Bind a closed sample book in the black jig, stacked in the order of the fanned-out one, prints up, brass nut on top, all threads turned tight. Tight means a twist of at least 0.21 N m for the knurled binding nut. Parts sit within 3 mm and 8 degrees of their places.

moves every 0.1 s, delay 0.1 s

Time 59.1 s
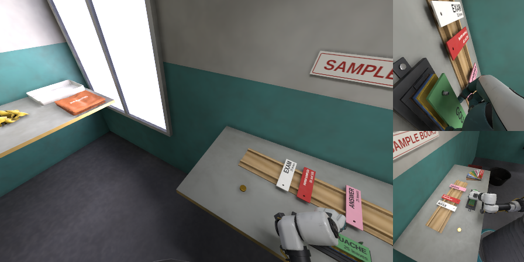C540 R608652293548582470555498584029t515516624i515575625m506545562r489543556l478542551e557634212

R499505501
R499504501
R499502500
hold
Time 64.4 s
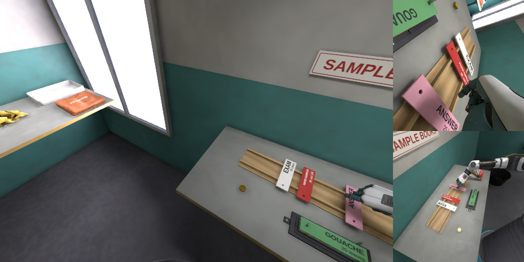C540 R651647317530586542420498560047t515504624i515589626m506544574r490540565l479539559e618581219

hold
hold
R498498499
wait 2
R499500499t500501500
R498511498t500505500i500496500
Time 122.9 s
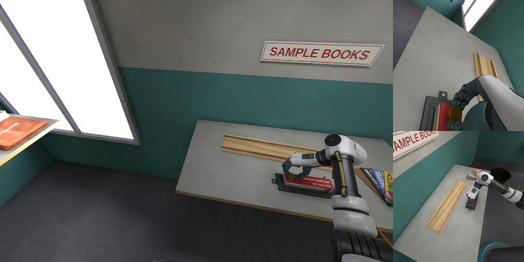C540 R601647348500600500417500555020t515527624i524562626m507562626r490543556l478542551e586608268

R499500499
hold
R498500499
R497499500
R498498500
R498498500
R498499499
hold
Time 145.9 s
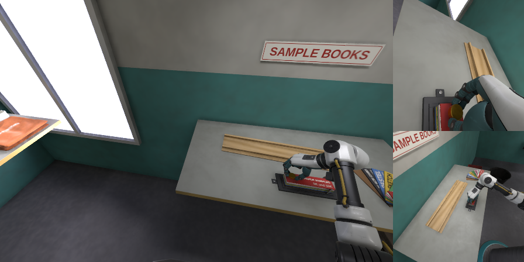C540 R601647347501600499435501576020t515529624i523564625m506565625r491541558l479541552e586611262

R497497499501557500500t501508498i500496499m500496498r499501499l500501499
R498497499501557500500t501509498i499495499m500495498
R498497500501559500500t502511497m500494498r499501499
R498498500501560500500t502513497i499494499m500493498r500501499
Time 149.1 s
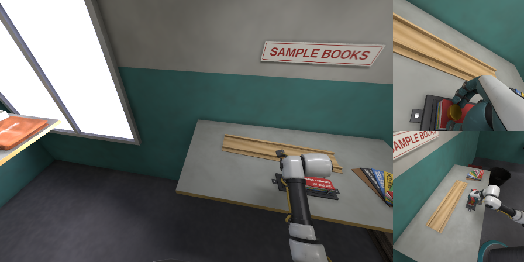C540 R601647347501600500549500587030t515524625i524569625m506569626r490540562l478539556e564627256

R500498500499444501500r500500502l501500502
R500498500499444501500r500500502
R500498500500444501500r500500502
R500499499500444501500l500500501
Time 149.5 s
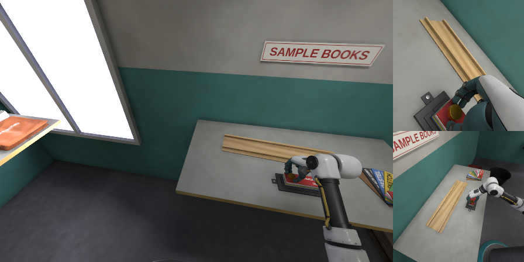C540 R601647347501600499475501597030t515524625i524569625m506569626r490540565l479539558e581621252

R500498500499444501500
R499497500499446501500
R499497500500449501500
R498498500500455501500
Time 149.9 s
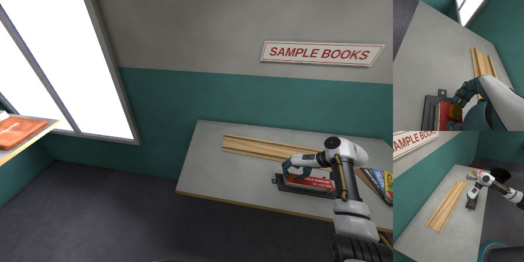C540 R601647347501600500416501554030t515524625i524569625m506569626r490540566l478539559e586609265

R499498499500462500500
R498497498500470500500
R498497498500482499500
R498497498
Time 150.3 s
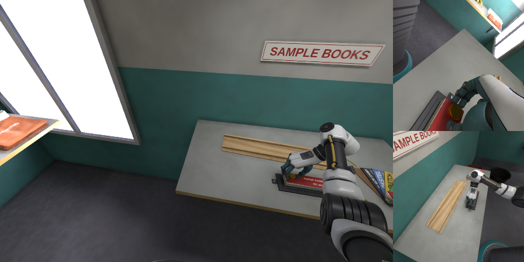C541 R601647347499600500400499509030t515524625i524569625m506569626r490540566l478539559e582595282

hold
hold
Rt500504500i500499501m500497500
Rt500506500i500496501m500494500
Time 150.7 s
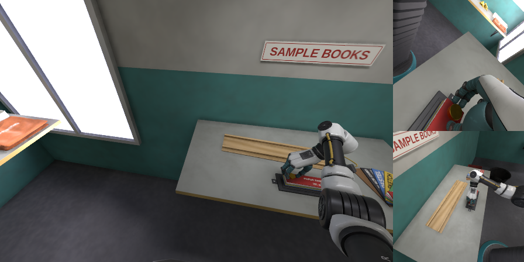C540 R601647347500600500400500506030t515524625i524569625m506569626r490540566l478539559e581593285

Rt500506500i500496500
Rt500502500m500498500
Rt500505498i499498499m500498498
Rt500510497i499496499m500496498r500500497l500500498
Rt501513496i499495498m500494497l501500497
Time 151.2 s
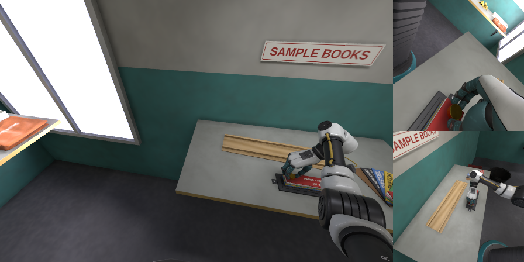C540 R601647347500600500400500506023t516528625i524566625m506565625r490540566l478539559e581593285

R499498499500509500500t500510498i499496499m500495499r500500497
R499498499500520500500i499495499m500495498r500500497l501501498
R499498498500530500500r500500497l501501498
R499498497500539500500t501510497m500494498l500500498
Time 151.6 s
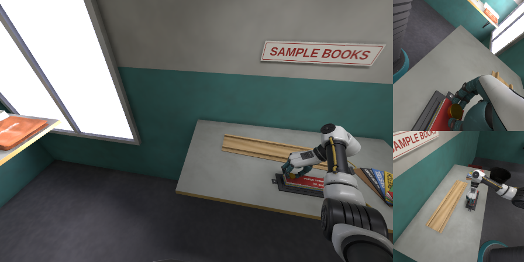C541 R602647347501600500403501523021t514529624i523566625m506565625r490540562l479540556e583597280

R499498498501545500500t502510497r500500497l500500498
R498498498501551500500t503512497i499494499m499493498l500500498
R498497499501554500500t503513496i499493498m499492497r500501497l500501498
R498497499501556500500l500501498
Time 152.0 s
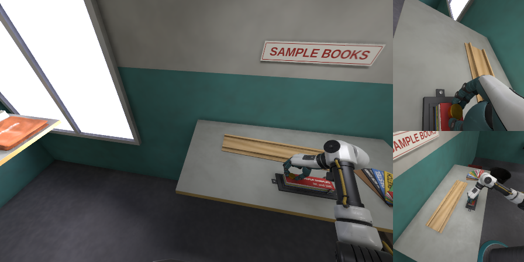C540 R601647347501600499435501576021t514530624i523565626m506565625r490540559l479540553e586611262

R498498499501557500500
R498498499501557500500r499501499l500501499
R498497500501558500500t503514496l500501499
R499497500500559499500
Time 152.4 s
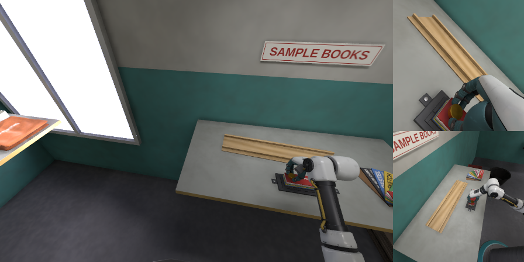C540 R601648347499600500507500600020t514530624i524565625m506565625r490541557l478541552e579622251

R499498500500561499500r500501499
R498498500500560499500
R498498500499560499500
R498497500499560499500
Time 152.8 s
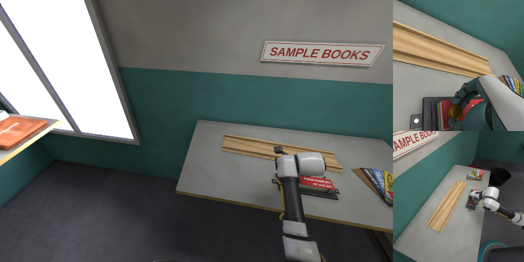C540 R601648347499600501577500563020t515530624i524565625m506565625r490542556l478542551e560627258

R498497500499560499500
R498497500499559499500
R499497500499559500500
R499497500500556500500
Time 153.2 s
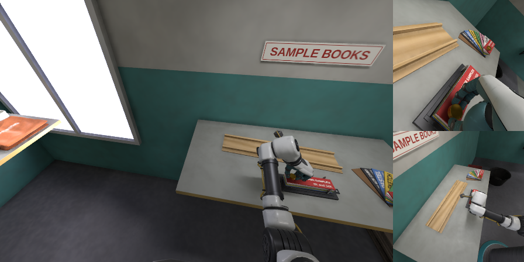C540 R601648347500600500599500487020t515530624i524565625m506565625r490542556l478542551e551620273

R499497499500550500500
R498497498500536499500
R498497498499519500500t502509498i500496499m500496499r500501500
hold
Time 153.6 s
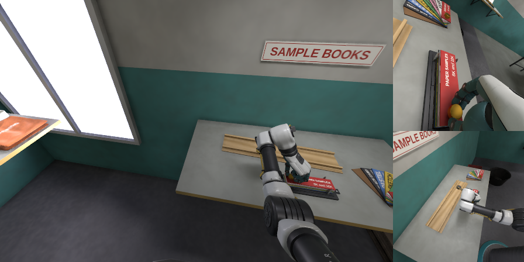C541 R601648347501600500575500433020t515530624i524565625m506565625r490542556l478542551e553605287

R499497499500500500500
hold
hold
hold
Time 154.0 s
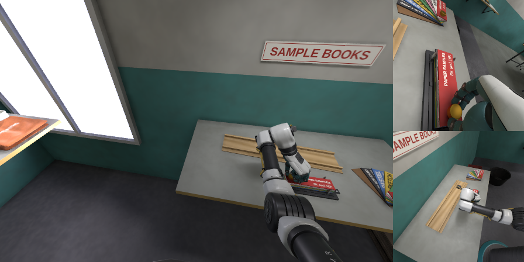C541 R601648347500600500574500432021t515529624i524566625m506565625r490543556l478542551e553604289

hold
hold
R500497500
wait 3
R499497498500495500500t501507498i499497499m500497498
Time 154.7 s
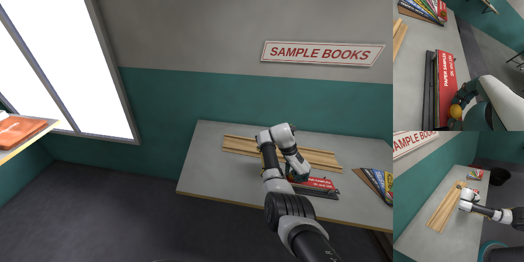C541 R601647347500600500574500432021t515529624i524566625m506565625r490543556l478542551e553603289

R499497498500488500500t500502500i500499500m500499500
R499498499500471500500t500499500i500501500m500501500
R499498499500455500500t500497500i500503500m500504500
R499498498500446500500t500497500i500504500m500504500
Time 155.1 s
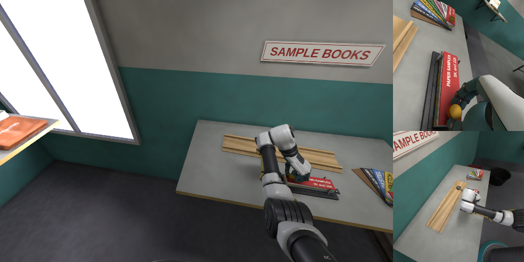C541 R601647347500600500585500447023t516528625i524566625m506565625r490543556l478542551e552608285

R499498498500444500500
R499498499500444500500i500501500r500499502l500499502
R500498499500443499500t499499500r500497504l501498503
R499498499500444499500r500498506l501498506
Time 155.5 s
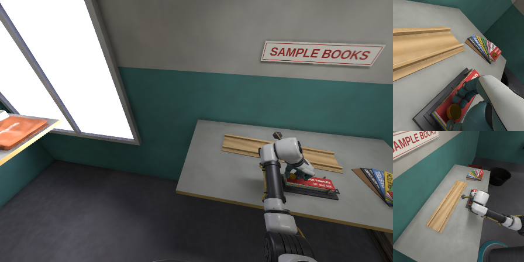C540 R602647347499600500598501518029t516525625i524570625m506569625r490543556l478542551e552622269

R499498499500444500500r500499504l500499503
R499498499500444500500m501500500r500500502
R500499499500444500500r500500502l500500502
R499499499500443501500
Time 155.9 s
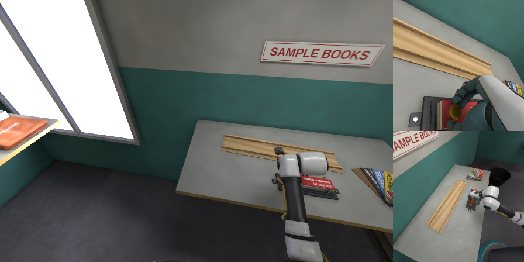C540 R602647347501600500558500581029t515525625i524570625m506569625r490540562l478540556e564627256

R499498500500444501500r500500502
R500498500500444501500r500500502l500500502
R500498500499444501500r500500502
R500498500499444501500r500500502
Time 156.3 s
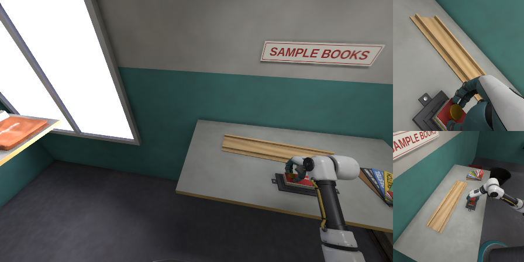C540 R601647347501600500485500599029t515525625i524570625m507569625r490540564l478540558e581621252

R499498500499444501500
R499498500500447501500l501499501
R499498500500450501500
R499498500500456501500
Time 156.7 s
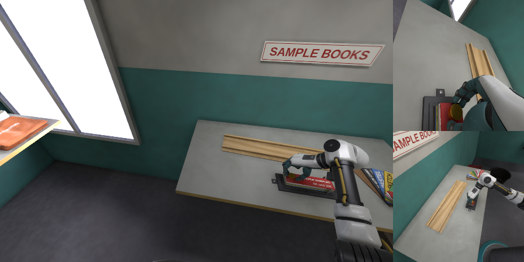C540 R602648347501600500422501562029t515525625i524570625m507569625r490540566l478539559e586609265

R498497499500463500500
R498497498500469500500
R498497498500481499500
R498497498500492499500
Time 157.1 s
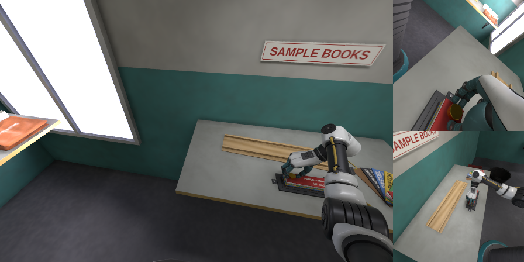C541 R602648347500600500401500514029t515525625i524570625m507569625r490540566l479539560e582595282

hold
hold
hold
hold
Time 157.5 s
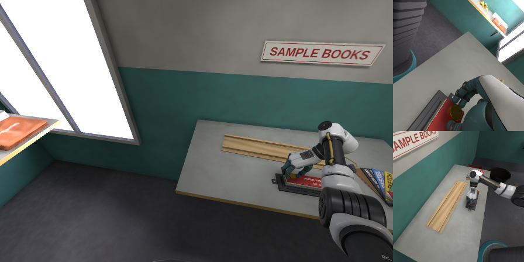C540 R602647347500600500400500506029t515525625i524570625m507569625r490540566l479539560e581592285

hold
R498498498500500500500
hold
R498498498
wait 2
Rt500506500i499495500m500495500
hold
Ri500495500m500495500
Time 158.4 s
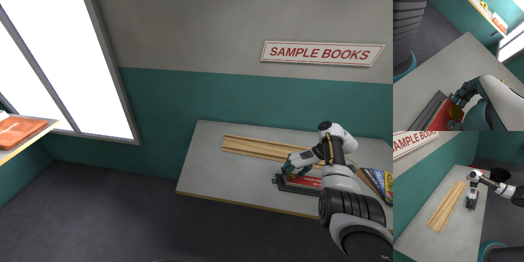C540 R601647347500600500400500506025t515527625i524567625m507567626r490540566l479539560e581592285

R498498498t500503499i500499499m500499499
Rt501508497i500497499m499497498r500500498l500501498
Rt501514496i499495498m499494497r500500497l501500497
R499498499500506500500t501515496
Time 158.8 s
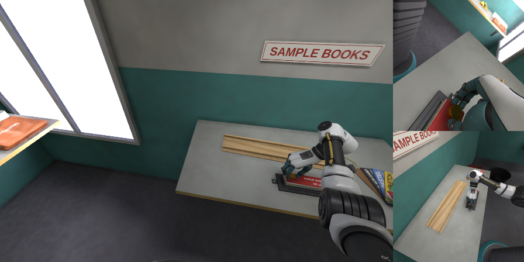C541 R601648347500600500400500506022t515528624i524565625m506565625r490540565l479539559e581592285

R499498499500518500500i499494499m500494498r500500497l501500497
R499498498500528500500r500500497
R499498498500537500500l500500497
R499498498501543500500m500493498r500500497l500500498
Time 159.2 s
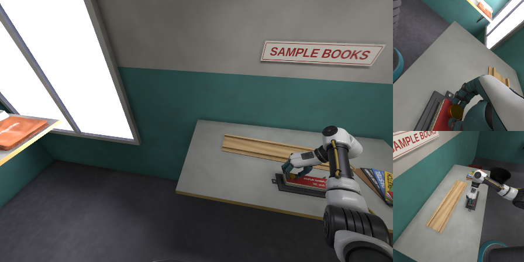C541 R602648347500600500405500532020t514530624i524565625m506565625r490540561l479539556e583600278

R499498498501548500500
R499498499501552500500i499493498r500501497l500501498
R498498499500556500500
R498497499500556500500
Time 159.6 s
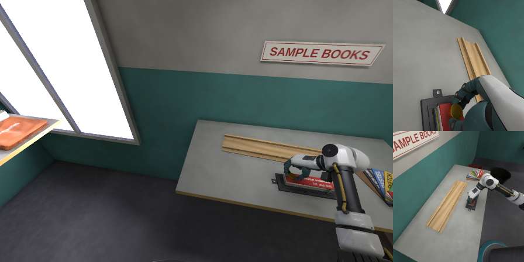C540 R602648347500600500446500584020t514530624i524565625m506565625r491540559l479540553e586613259

R498497499501557500500t503513496r499501498l500501499
R498497500501558500500
R498498500500560500500
R498497500500560499500r500501499l500501499
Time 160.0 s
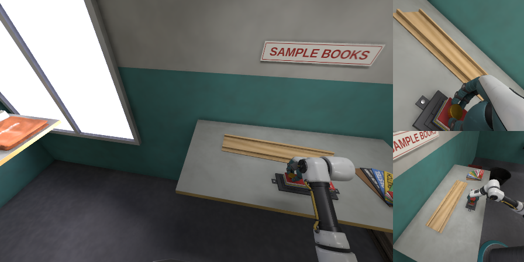C540 R601648347499600500521500598020t515530624i524565625m506565625r490541557l478541552e576624251

R498497500500559499500
R498497500499560499500
R498498500499561500500
R498498500499560500500
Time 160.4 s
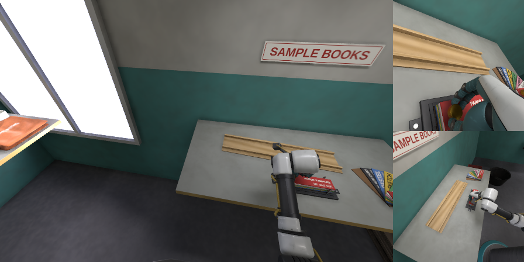C540 R602648347499600500586500552020t515530624i524565625m506565625r490542556l478542551e558627260

R498498500499560499500
R498497500499560499500
R498497500499557500500
R498497499500551500500
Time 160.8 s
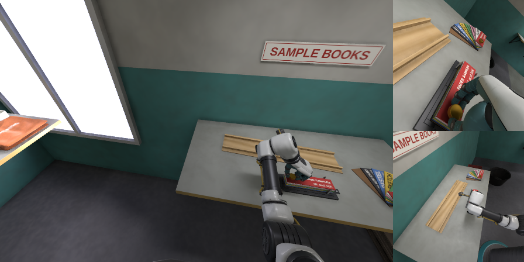C540 R602648347500600500596500473020t515530624i524565625m506565625r490542556l478542551e551617277

R498497499500541500500
R499496498500524500500
R499496498500509500500
hold
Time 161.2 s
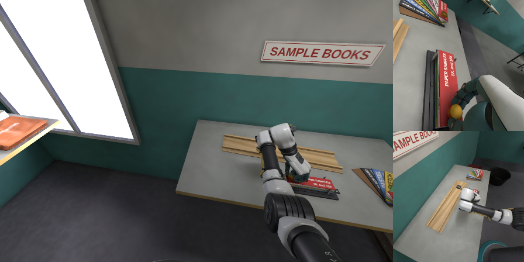C541 R601648347500600500574500433020t515529624i524565625m506565625r490542556l478542551e553604289

R499497499
Rt502512497i498494498m500494498r500501500
R499498499500497500500t501505499i499497499m500497499
R498498499500491500500t500499500i500501500m500501500r500499500
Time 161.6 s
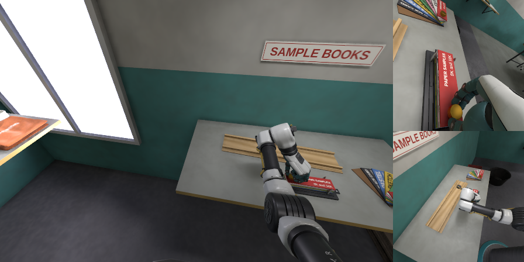C541 R601648347500600500574500432020t515529624i524565625m506565625r490543556l478542551e553604289

R498498499500476500500t500498500i501503500m500503500r500499500
R499497499500460500500t500497500i500504500m500504500
R499498498500448500500
R499498498500445500500
